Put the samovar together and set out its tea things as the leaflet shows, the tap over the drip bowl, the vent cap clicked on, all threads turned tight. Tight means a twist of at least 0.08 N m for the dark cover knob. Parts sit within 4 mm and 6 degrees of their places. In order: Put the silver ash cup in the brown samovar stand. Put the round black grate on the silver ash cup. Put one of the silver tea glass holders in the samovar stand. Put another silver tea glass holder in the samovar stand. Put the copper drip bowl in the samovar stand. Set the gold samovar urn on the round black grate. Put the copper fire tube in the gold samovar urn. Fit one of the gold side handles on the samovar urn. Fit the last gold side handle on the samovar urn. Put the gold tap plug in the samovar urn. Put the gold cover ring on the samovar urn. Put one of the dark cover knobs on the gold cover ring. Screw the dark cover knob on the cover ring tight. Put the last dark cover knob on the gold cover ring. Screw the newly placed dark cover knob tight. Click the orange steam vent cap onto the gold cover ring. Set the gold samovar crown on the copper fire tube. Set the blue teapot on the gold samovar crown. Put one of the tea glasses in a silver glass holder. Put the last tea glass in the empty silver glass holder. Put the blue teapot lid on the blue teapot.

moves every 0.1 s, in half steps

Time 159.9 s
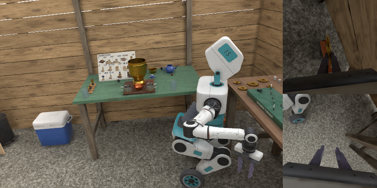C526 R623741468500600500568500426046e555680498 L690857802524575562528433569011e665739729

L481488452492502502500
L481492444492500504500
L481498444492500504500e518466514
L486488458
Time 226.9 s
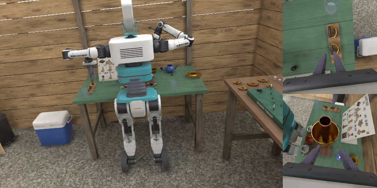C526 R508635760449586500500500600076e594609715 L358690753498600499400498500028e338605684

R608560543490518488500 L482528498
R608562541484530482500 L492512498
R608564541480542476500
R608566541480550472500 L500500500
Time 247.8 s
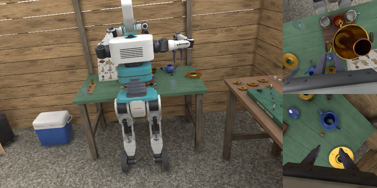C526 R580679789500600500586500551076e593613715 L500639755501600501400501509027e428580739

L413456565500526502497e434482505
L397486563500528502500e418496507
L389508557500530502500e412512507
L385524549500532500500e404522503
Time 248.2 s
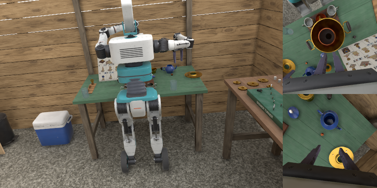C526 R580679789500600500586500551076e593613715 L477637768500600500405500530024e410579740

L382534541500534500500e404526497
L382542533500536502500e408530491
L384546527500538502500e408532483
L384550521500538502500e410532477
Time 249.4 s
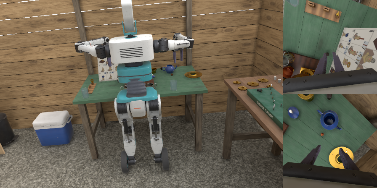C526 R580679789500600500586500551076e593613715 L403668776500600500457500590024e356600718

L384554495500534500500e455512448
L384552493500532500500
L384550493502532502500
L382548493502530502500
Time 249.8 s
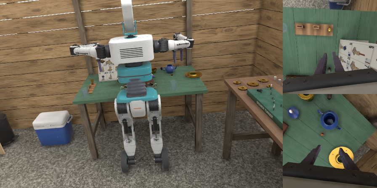C526 R580679789500600500586500551076e593613715 L374681774500600500483500599024e347603706

L382546493500526502500
L394540495500520500500
L412534497502516500500
L438522497502510502500
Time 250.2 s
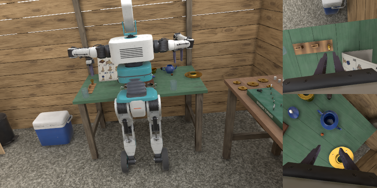C526 R580679789500600500586500551076e593613715 L353690773501600500497500600024e344606700

L462512498500506502500
L482504500
L496502500
hold
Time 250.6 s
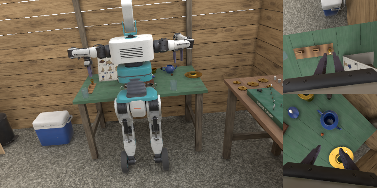C526 R580679789500600500586500551076e593613715 L349690773500600500499500600024e344607700

hold
L502508500
L502518500e502498504
L502532500
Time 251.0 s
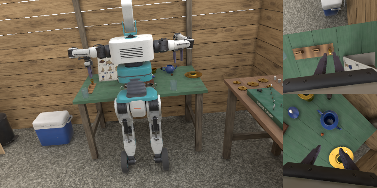C526 R580679789500600500586500551076e593613715 L350693773500600500499500600024e344607700

L502542500
L500550498
L500548500
L500536502
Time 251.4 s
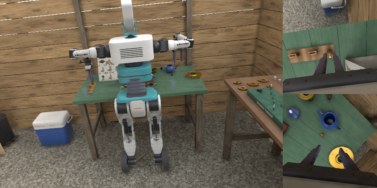C526 R580679789500600500586500551076e593613715 L350703772500600500499500600024e345610702

L500524500
hold
hold
L500500500
L500500500500500500476
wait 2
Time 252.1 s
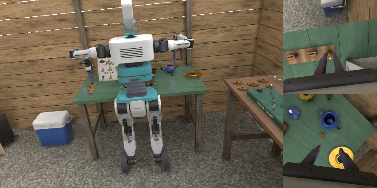C526 R580679789500600500586500551076e593613715 L350705773500600500499500600024e346611703

hold
hold
hold
hold
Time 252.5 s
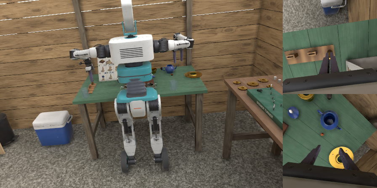C526 R580679789500600500586500551076e593613715 L350705773500600500499500600005e346611703

hold
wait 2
R488496498500502500497 L500488500
R472490496500500500475 L500472500
R450480493500496500500 L502450500
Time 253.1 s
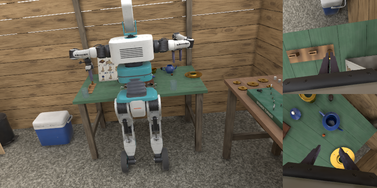C526 R576677788500600500586500551076e593613715 L350701772500600500499500600005e345610702

R428470487500494500460 L510434498
R406460485500486500460 L536428488
R392452485500476502460 L562428477
R388448483500468502468 L584432467e490474484
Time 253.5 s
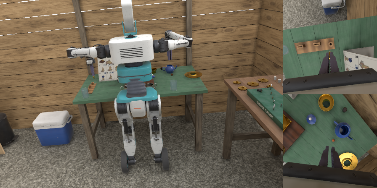C526 R555668785500600501578500562001e591611718 L360686769500600501499499600005e343606698

R390446483498466500500 L596438457e492476486
R388446485498462500500 L601446451e496484492
R386448485500460500500e456470542 L603454447e498488498
R388450483500460502500e456452540 L605458443
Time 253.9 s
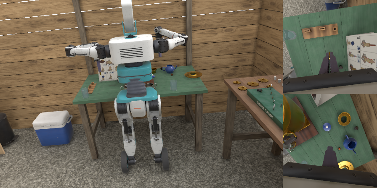C526 R531656781501600501557499582000e582607726 L382674759499600501499499600005e341601695

R388452481498460502500e448450543 L607460441
R386456481498460500500 L607464439
R384462479500462500500e434452537 L605468439
R382474475500466502500e428458535 L605472437
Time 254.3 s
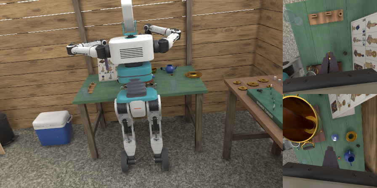C526 R509648777501600500534500594000e569597735 L402668747499600501499499600005e344599700

R384482473500470502500 L607472435
R396498473500476502500 L609478435
R414508475500482502500 L609482435
R442514481 L609484439
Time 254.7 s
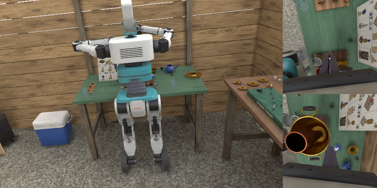C526 R484647770500600500515500599000e553594741 L428662732499600501499499600005e353596714

R466512488 L611488439e589480585
R486506494 L615494441e607480585
L615502445e621486579
L618512455e631494567
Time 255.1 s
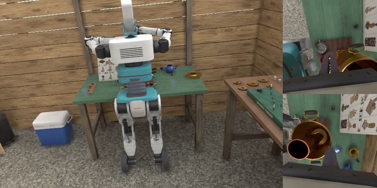C526 R482648769500600500515500599000e550595742 L449661721499600501499499600005e376592733

L618520465
L606528481
L586534495
L556530505
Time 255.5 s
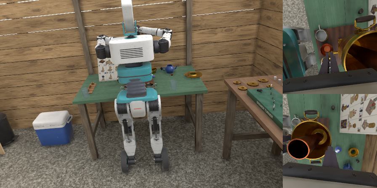C526 R482648769500600500515500599000e550595742 L473668717499600500499500600005e401594742

L532522510
L514512508
L504504504
hold
hold
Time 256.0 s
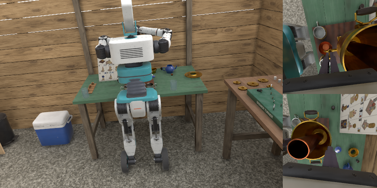C526 R482648769500600500515500599000e550595742 L475670718500600500499500600005e404597742

R500504500 L500504500
R500506500 L500506502
R500512500 L500508502
R500516500 L500508500
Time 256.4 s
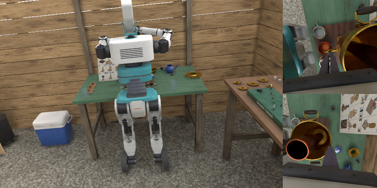C526 R482649769500600500515500599000e551596742 L475671718500600500499500600005e404597742

R500516500 L500508500
R500514500 L500508500
R500512500 L500506500
R500510502 L500506500
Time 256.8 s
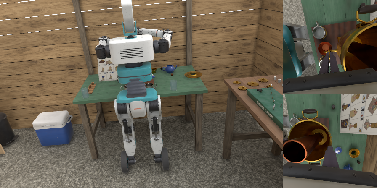C526 R482652769500600500515500599000e551597742 L475673718500600500499500600005e404598742

L500508500
L500510500
L500510502
L500512502
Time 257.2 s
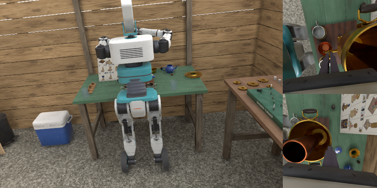C526 R482652769500600500515500599000e551597742 L475674718500600500499500600005e405599742

hold
hold
hold
L498512500
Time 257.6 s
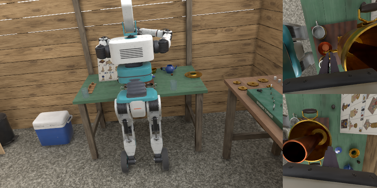C526 R482652769500600500515500599000e551597742 L475674718500600500499500600005e405599742

L498516500
L498518500
L498520502
L498524502
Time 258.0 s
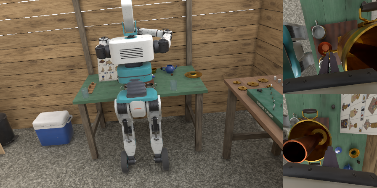C526 R482652769500600500515500599000e551597742 L475675718500600500499500600005e404600742

L498526500
L498526500
L498526500
L498526500
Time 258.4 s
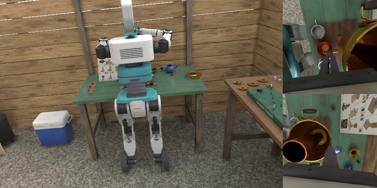C526 R482652769500600500515500599000e551597742 L475677718500600501499499600005e405601742

L498526500
L498526500
L498526500
hold
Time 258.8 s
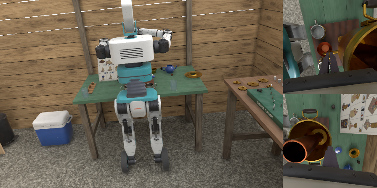C526 R482652769500600500515500599000e551597742 L475679718500600501499499600005e405602743

hold
L498512500
L498506500498500500514
R500506500 L498502500
R500502500 L498500500
R500494500 L498496500
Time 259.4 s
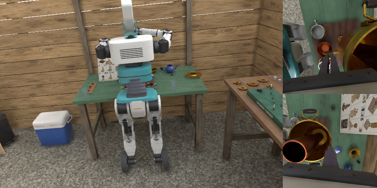C526 R482652769500600500515500599000e551597742 L475679718500600500499500600006e405602742

R500486500 L498494500
R500486502
hold
R500500500
hold
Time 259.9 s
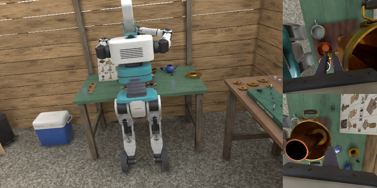C526 R482650769500600500515500599000e550596742 L475678718500600500499500600019e404602742

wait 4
R500502500
hold
hold
hold
R500488500 L500488500
R500476500 L500474500
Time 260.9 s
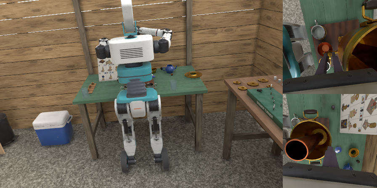C526 R482650769500600500515500599000e550596742 L475678718500600500499500600019e404601742

R504468500500502500500 L500460498
R516468502500508500500e512466494 L494452498
R542480506500520500500e534466488 L476458492
R568500505500534500536e556482481 L450468487
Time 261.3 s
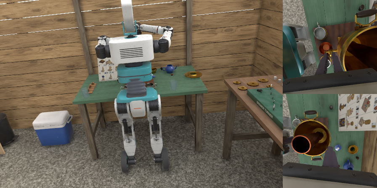C526 R486643770500600500522500597000e554590740 L473668717500600500499500600019e402596742

R594518505500552500500e578506473 L420476495500496502500
R610526509500570500540 L398482513500490502500
R618536509498582500540 L390492535500480500500
R616542509498590500540 L391500555500472500500
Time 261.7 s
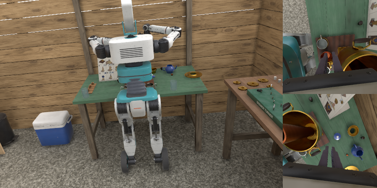C526 R505647771500600501560500580013e572592733 L456664718500600500494500600019e379594735

R612544509500596498540 L397506569498466502500
R608544509500600498540 L405510579500462502500
R604546509500600500540 L411516589500458502500e435506443
R600546509500600500539 L417518593500454502500
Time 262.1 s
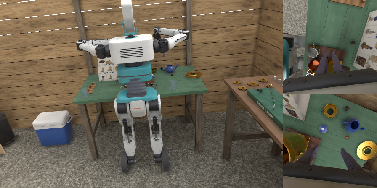C526 R532658774499600500599501510102e587598722 L431666736501600500464501593019e358597720

R598548511500600498500 L423520597500454502500
R594548511500600498500e534514462 L425522601502454502500
R594550511500600500500e530510464 L429524603502456502500
R594552511500600500500 L433526605502458502500
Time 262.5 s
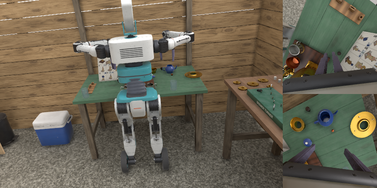C526 R553669776500600500579500439121e595601714 L415670757500600499434501575019e353599715

R596554511500600500500 L439528607502460502500
R598556513500600498500 L443528607502464500500
R602560515500598498500 L451524597502472500500e526506528
R604562517500596498500 L461522580502480502500e530502530
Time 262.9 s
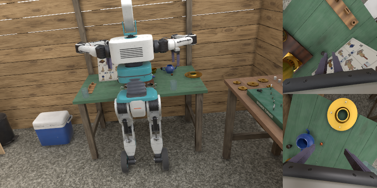C526 R572680779500600499524500403121e598605709 L403676777501600499418501557019e357602719

R606562517502590500500 L477516558502486502500
R604560519502580500500 L488510536
R594552517500566498500 L496504518502498500500
R576542515500550498500
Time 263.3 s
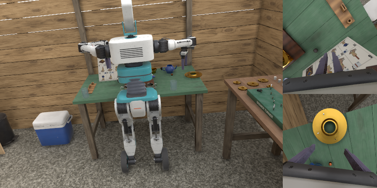C526 R598694783499600499455499410121e597610710 L398679787500600499413501550019e361602723

R552530513502530498500
R532518510502516498500
R514508506
hold
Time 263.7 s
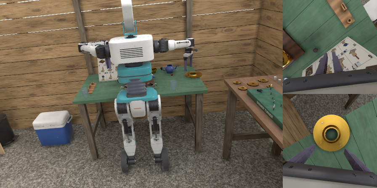C526 R606699785500600500442500419121e594613713 L398679787500600500413500550019e361602723

R500500500
hold
hold
hold
R500506498
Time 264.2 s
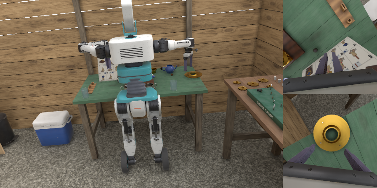C526 R606699785500600500442500418121e594613713 L398679788500600500413500550019e361602723

R500516498
R500532498
R500542500
R500548500
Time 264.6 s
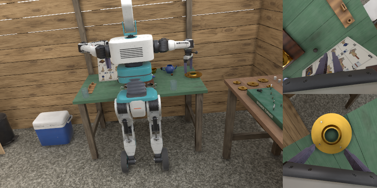C526 R606705785500600500442500418121e593616714 L398679788500600500413500550019e361602723

R498546500
R500534500
R500522500
hold
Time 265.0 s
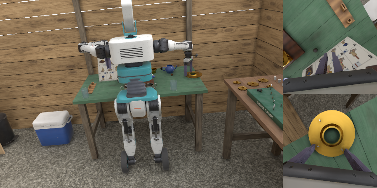C526 R606712785500600500442500418120e590619716 L398679787500600500413500550019e361602723

R500506500
hold
R500506500500500500472
hold
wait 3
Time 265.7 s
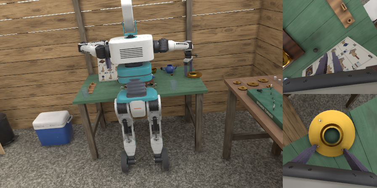C526 R606712785500600500442500419104e590619716 L398679787500600500413500550019e361602723

hold
hold
hold
R500496498
R500482498500498500500
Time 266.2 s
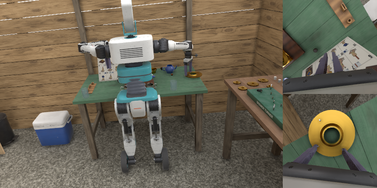C526 R605712785500600500442500418104e591619716 L398679788500600500413500550019e361602723

R498456500500494500500
R490430502500488498500
R474414502500478498500 L498500500
R456412500498468500500e518454486
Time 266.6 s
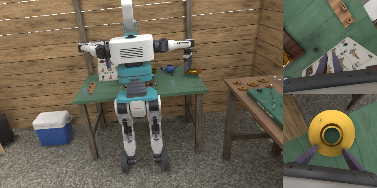C526 R604702785500600501448501415104e595613712 L398679788500600500413500550019e361602723

R444416499498462500500
R438420499498460500500
R434424497500456500500
R430428493500452500500
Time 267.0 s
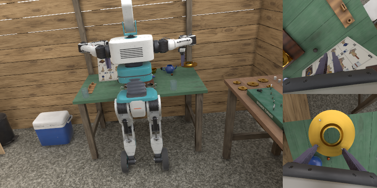C526 R590682784500600500479500402104e598605710 L398679788500600500413500550019e361603723

R426432489500450498500
R426432487498448498500
R428432485498444500500
R426434483500442500500
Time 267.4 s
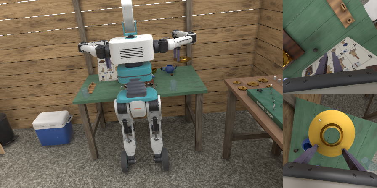C526 R574668781500600500520500402104e598601710 L398679788500600500413500550019e361603723

R424436479500442500500
R426436477500442500500
R426438475500440500500
R426438473500438500500e486472516
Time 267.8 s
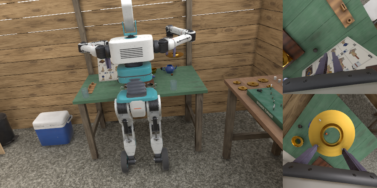C526 R557655776499600500561500420104e596597712 L398679788500600500413500550019e361603723

R426440471500438498500
R426442471500440498500
R424444469500440500500
R424444467500440500500
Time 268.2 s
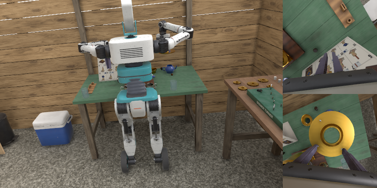C526 R541642769500600499590500457104e592592717 L398679788500600500413500550019e361603723

R426444463502440500500
R424446463502440500500e472456518
R424450461500442500500e468448518
R422452459500446500500e464446516
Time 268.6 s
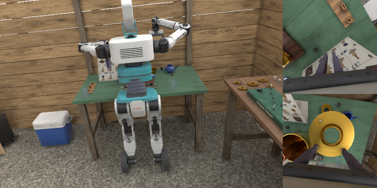C526 R525631761500600499600500502104e585583722 L398679788500600500413500550019e361602723

R422456459502448500500e460454518
R422458459502450502500e454460520
R418462457500452502500e452454517
R418468455500456502500e448454515
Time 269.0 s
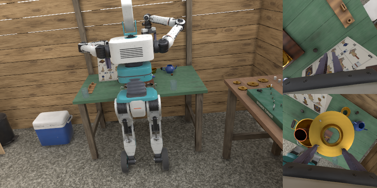C526 R507622751500600499592500540104e575573726 L398679788500600500413500550019e361602723

R416474455502460500500
R416484457502462502500
R426502463500468502500
R440518471500476502500
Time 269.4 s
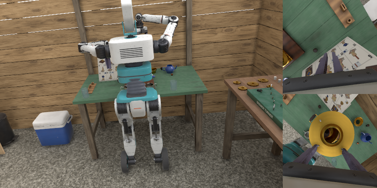C526 R490620742501600500577500564104e562568731 L398679788500600500413500550019e361602723

R464524482500486502500
R484520494502492502500
R496512500
hold
